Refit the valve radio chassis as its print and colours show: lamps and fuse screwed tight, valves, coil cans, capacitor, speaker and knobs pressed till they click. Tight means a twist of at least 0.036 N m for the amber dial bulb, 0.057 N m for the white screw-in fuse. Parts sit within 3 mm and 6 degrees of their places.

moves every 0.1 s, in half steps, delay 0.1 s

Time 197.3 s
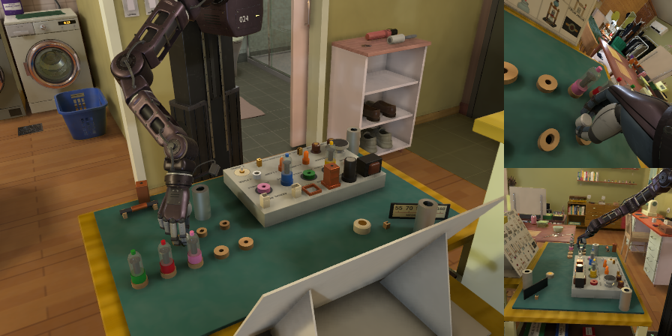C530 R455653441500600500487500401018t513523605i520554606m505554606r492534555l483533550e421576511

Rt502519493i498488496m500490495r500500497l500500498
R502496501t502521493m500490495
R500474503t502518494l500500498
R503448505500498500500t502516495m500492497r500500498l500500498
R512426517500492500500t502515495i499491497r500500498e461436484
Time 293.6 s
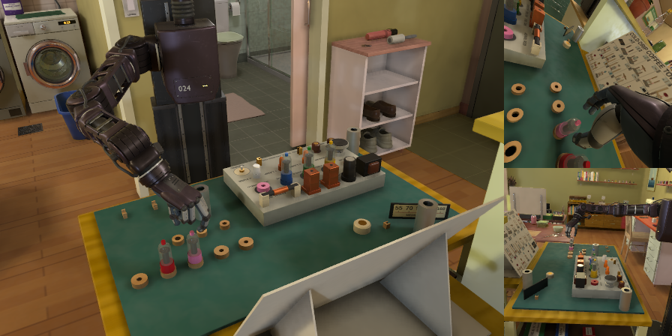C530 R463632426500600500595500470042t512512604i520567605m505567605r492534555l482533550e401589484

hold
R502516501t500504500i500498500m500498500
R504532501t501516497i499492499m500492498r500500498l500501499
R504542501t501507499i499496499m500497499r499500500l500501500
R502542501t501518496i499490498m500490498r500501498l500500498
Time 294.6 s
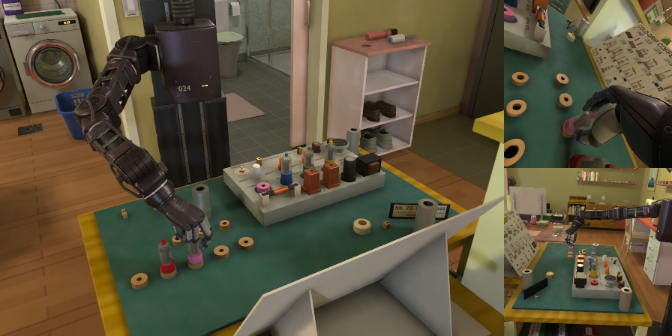C530 R463645426500600500596500470035t513515604i520563605m505563605r492534555l482533550e404596485

hold
Rt500506500i500495500m500496500
Rm500491500
Rm500496500
Rt500504500i500495500m500496500
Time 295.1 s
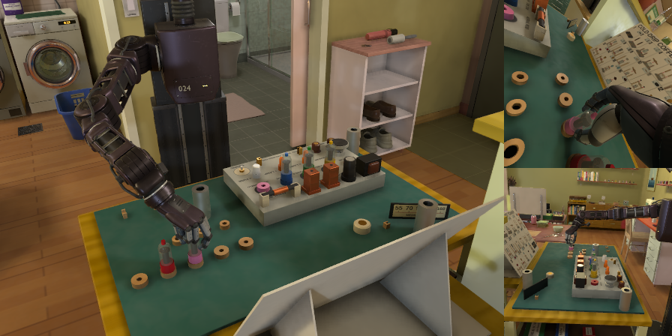C530 R463645426500600500595500470026t513519604i520559605m505558605r492534555l482533550e404596485

Rt500504500i500495500m500497500
Rt500504500
Rt501508498i499497499m500497499
Rt502525491i498490496m500490495r500500498l500500498
R500494503t504536483i497483494m500484492l501500498
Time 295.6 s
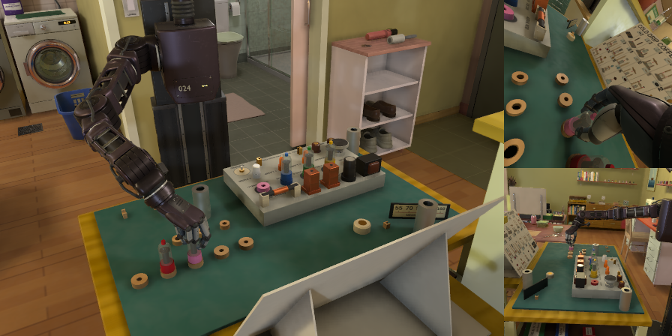C530 R463645426500600500595500470020t513523604i520556605m505556605r492534555l482533550e404596485

R502472504t503531485i498484494m500485493r500500497e494482495
R505444507t503530486i498483494l501500498e487466494
R515422520t503528488m499485494r500500498
R525418539t503526489i497485495m499486494r500500498l500500498
R540434561t502523492i497488497m499488496r500500498l500500498
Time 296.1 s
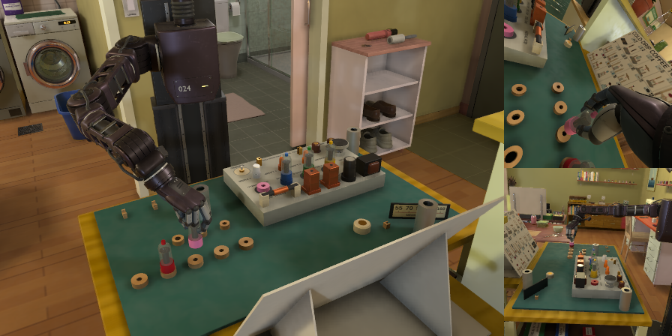C530 R466631429500600500595500470018t513524604i521556605m505556605r492533552l483533547e400588484

R553458580t502519493i498490497m499490496r500500498
R563480593t502516495i498491498m500492497r500500498l500500498
R565492597t501514496i499492498m500493498r500501498
R567498599t501512497l500501498e510492498
R567500599
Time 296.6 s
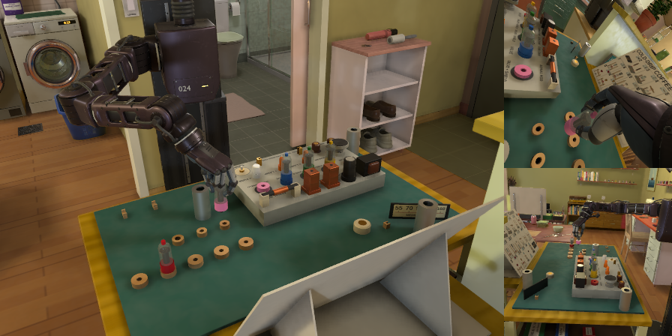C530 R481625451500600499595500470020t513523604i520556605m505556605r492534549l482533544e398585484

R568500600t501514496r499501499
R567500599
R567498599
R563500593
R550508572r500501499l500501499
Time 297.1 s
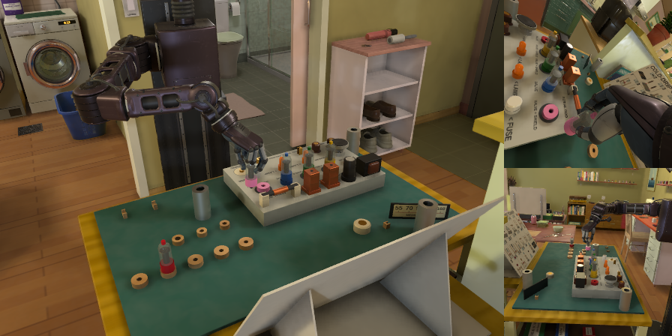C530 R498626476500600500596500470020t513523604i520556605m505555605r491535548l482534543e408585483

R532514549
R515512525
hold
hold
hold
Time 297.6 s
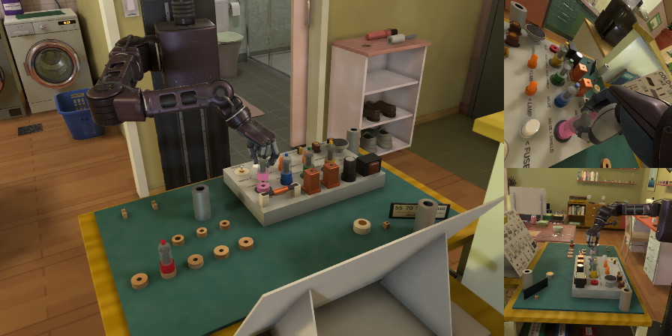C530 R502628482500600500595500470020t513523604i520556605m505555605r491536547l482535542e412587483

hold
hold
R500500500
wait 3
R502508501
R502518501500500497500e494506501
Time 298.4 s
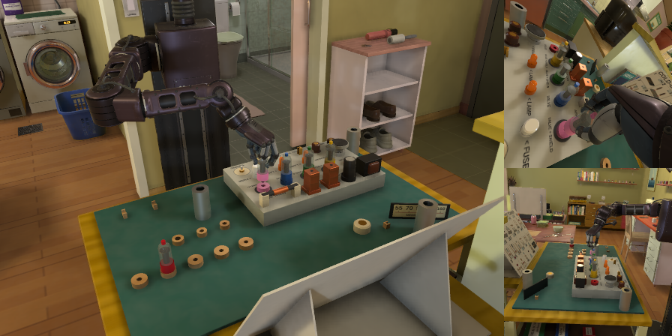C530 R502628482500600500595500470020t513523604i520556605m505555605r491536547l482535542e412587483

R502518501
R500510503500500497500
R500508503
R502508504
R503506503
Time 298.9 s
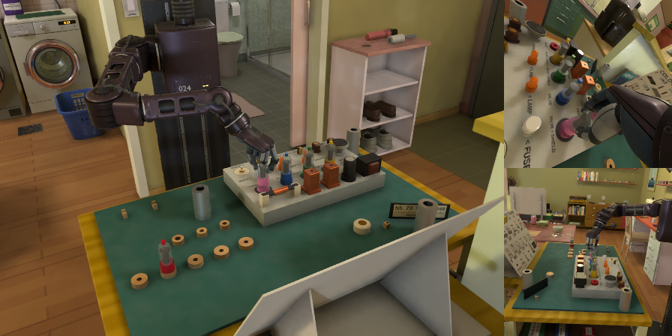C530 R502632482502600500595498470020t513523604i520556605m505555605r491536547l482535542e411589484

hold
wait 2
R500502503t502526490i498486495m500488494r500500501l500500501
R500506503t505539479i497479491m499481490
R500510503t506542475i496476490m499479488
R502514501t506543474i495476489m500478488r500501500
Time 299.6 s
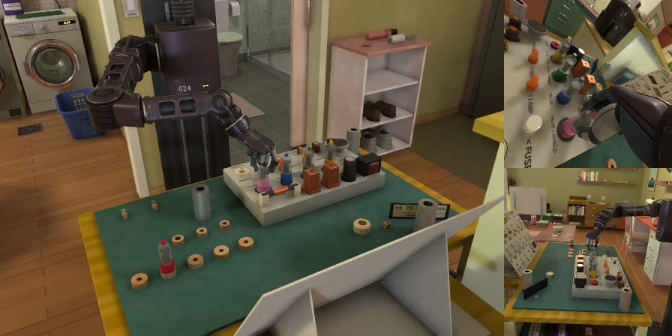C530 R502633482502600500595498470016t512524604i522555605m502553604r491536548l481535543e411590484

R502520501i494475489m503480490r500501499
R503526503t506541475m500479489
R503532503
R502534501i496476490
R503534500
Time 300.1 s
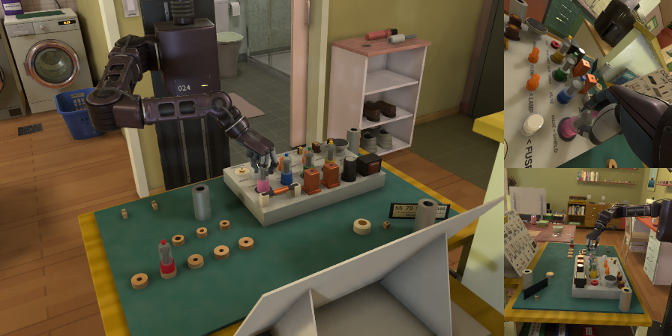C530 R502634482504600499595496470017t511525604i520555605m504554604r491536547l481535543e411591484

Rt507540477m500480490
R502532501
hold
R502526504
R502516504
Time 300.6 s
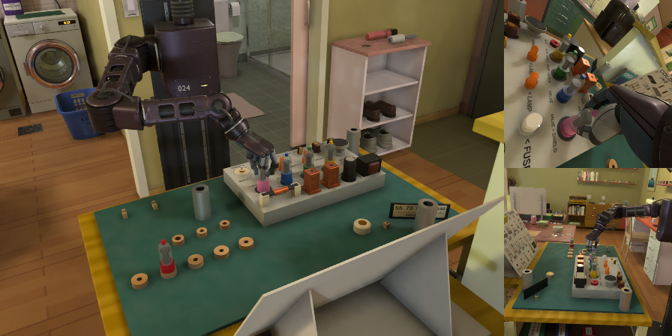C530 R502635482504600499595496470018t511524604i519555605m507554604r491536547l481535543e411591484

R502504504
R502496504
R502492504
hold
Rt507539478i498478491m497481490
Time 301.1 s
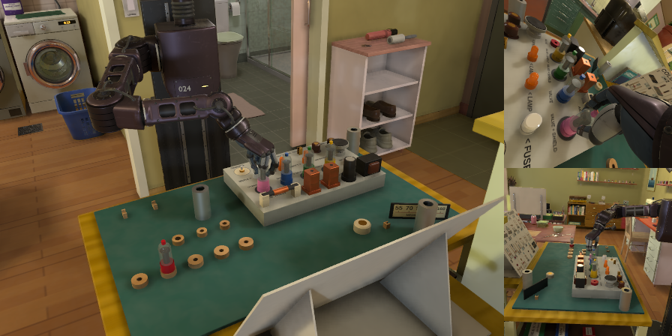C530 R502634482502600500595498470018t511524604i519555605m508554605r491536547l481535543e411591484

Rt506539479
Rt506538480i498479492
Rt504530487i497485495m496485493
R502498507t501511497i498495498m498495498
R502500507t500499500i499501500m501501500
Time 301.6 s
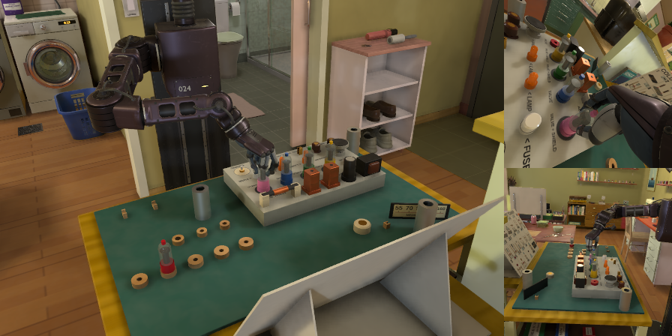C530 R502634482502600500595498470018t512523604i521555605m508554605r491536547l481535543e411591484

Rt501497500i499503500m502504500
R502496504t501495500i500505500m502506500
R497474503t501484500i500517500m501517500r500498502l500499503
R488450498t501475499i501522500m500526499r500499502
R464440491t500482500i500517500m497519500r500498505l500499503
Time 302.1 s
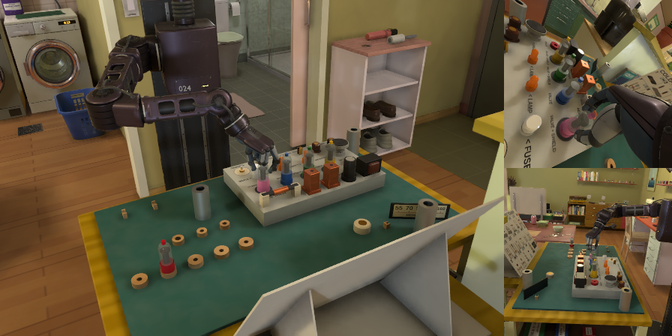C530 R501629482502600500595498470049t512509605i521571606m510570605r492535549l481534545e410588483

R434444482500500503500t500491500i499508500m496509500r500499503
R408464476m497500500l501498503e415472506
R395486473i499500500r500500502e398484514
R391500472m499499500
R395506473500500503500l501500502
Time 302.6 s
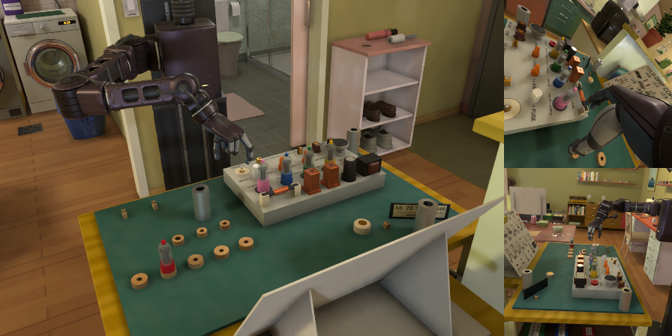C530 R478622475502600500595498470066t512500605i520579606m506579605r492534553l482532549e388583486

R408526476r500500502
R427546482
R455556489
R480552496r500500501
R496532499
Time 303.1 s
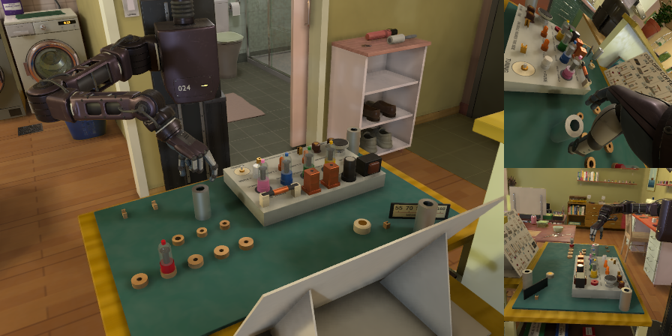C530 R461632471500600500596500470066t512500605i520579606m505579605r492534555l483532550e374588492

hold
R502500501
hold
R503502503t500505500i500496500m500495500
R507514501
R510528500i500496500m500495500
R507536501t500504500i500496500m500496500
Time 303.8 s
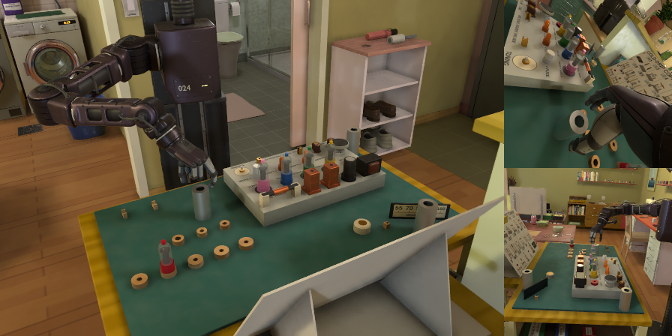C530 R462635470500600500595500470058t512503605i520575606m505575605r492534555l483532550e375590492

R504534501t500505500i500498500
R502520501t501519499i499492500m500491499r500500498l500500498
R503506503t500506500i500497500m500497500r500499500l500501500
Rt500497500i500499500m500501500r500500501
Ri500503500l500500501
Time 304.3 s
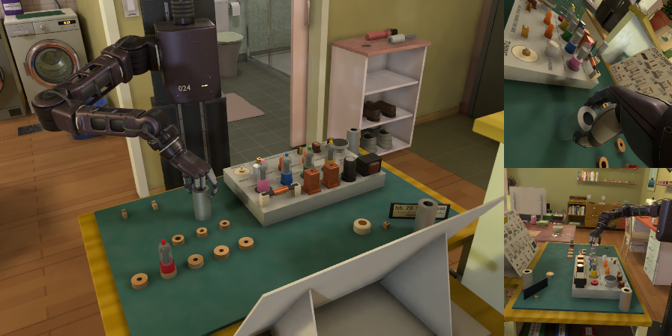C530 R462641470500600500595500470040t513515604i520569606m505568605r492534554l482533549e376592492

Ri500502500
Rt500504500i500496500m500495500
Rt500505500i500490500m500495500
Rm500495500
Rt500504500i500495500m500495500
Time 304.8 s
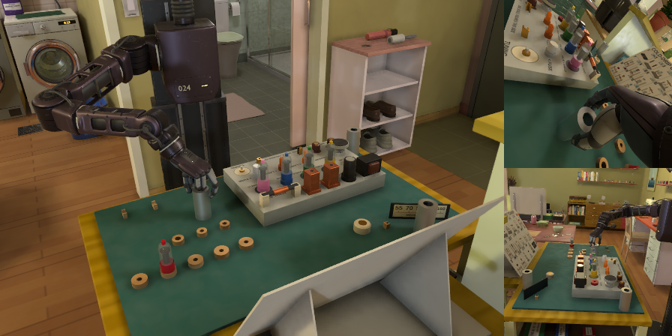C530 R463641470500600500595500470041t513512605i520565606m505567605r492534556l482533550e376592492

Rt500504500m500495500
Rt501508499i500495499m500497499r500500499
Rt502523495i499486497m500491497r500500497l500500498
Rt503532490i498482495m500487495l501500498
R502494501t502528492i498483496m500488497
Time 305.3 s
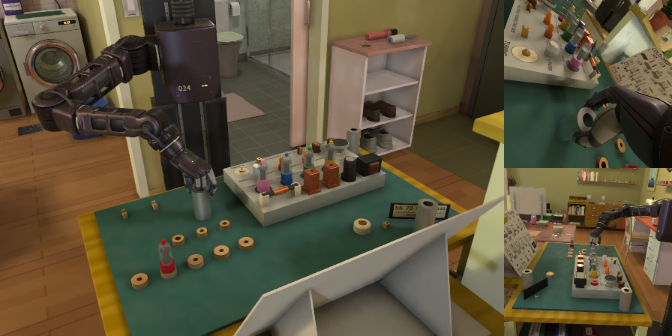C530 R462641470500600500595500470035t513515604i520562606m505563604r492534554l482533549e376592492

R502472501i498482496m500487497r500500498l501500498
R500444503t502523494i498484496m500489497r500500498e499466494
R502420504t502520495i498487497m500491498r500500498l500500498
R505408504t502515497i499490498m500494499r500500498l500500498
R515404507t502512498i499491498m500496499r500500498
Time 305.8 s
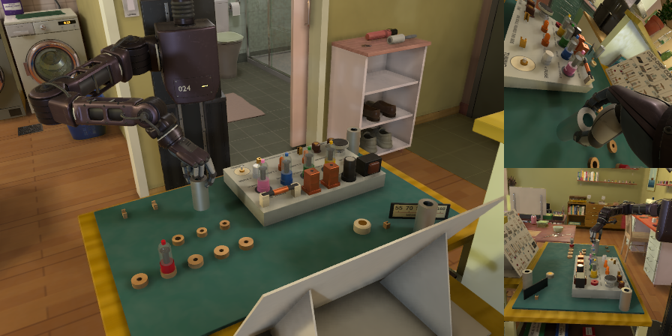C530 R463629470500600500595500470034t512514605i520561606m505562605r492534551l483533547e375585491

R527404512t501509499i499493499m500497500r500500498l500500498
R546414520t501507499i499494499m500498499r500501498l500501498
R565424528t501507499l500501499
R586446534t501508499e577460475
R599466540t501511498i499492498m500496499r499501500l500501500
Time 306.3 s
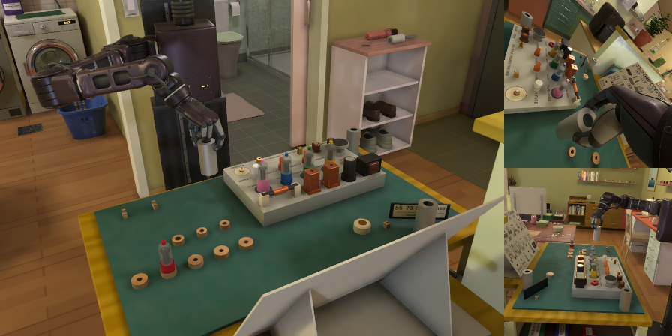C530 R473607475500600500595500470036t513513605i520561606m505562605r492535549l482534544e388574486

R607482543t502516497i498490498m500494499r499501499
R611492544t502518497i498489498l500501499
R609500543t502520496m500493498r500501499
R610500546i499488497r500501499
R610500546t501518496e609484512
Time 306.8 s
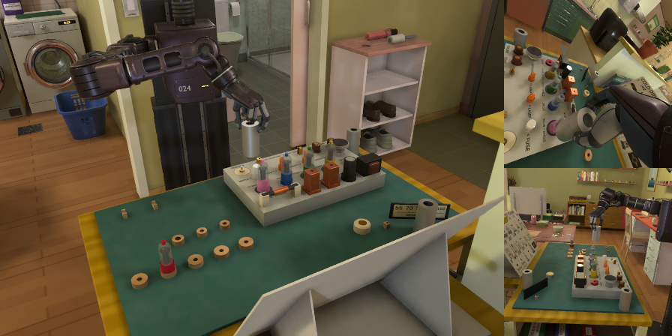C530 R501604485500600500595500470035t513514604i520561606m505562605r491536548l482535543e416570483

R610500546t501516497i499489497m500494498
R610498546t501515498i498491498m500495499
R604502544e599488534
R580508535e574480532
R553514523i499491498e548488524
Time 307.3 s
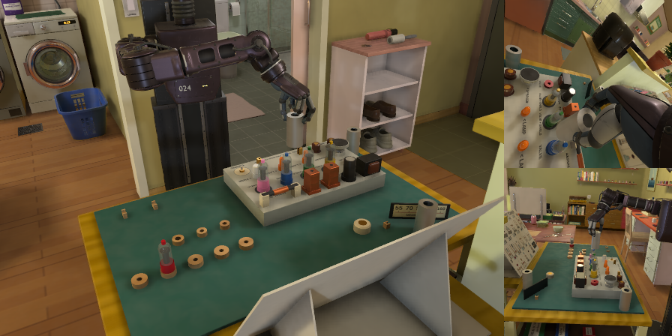C530 R528604496500600500596500470035t513513605i520561606m505562605r491536547l482535543e442566491

R524510509
Rt502514498m500496499
R500500500t502513498i499492499
hold
R500502503t501512498m500497499
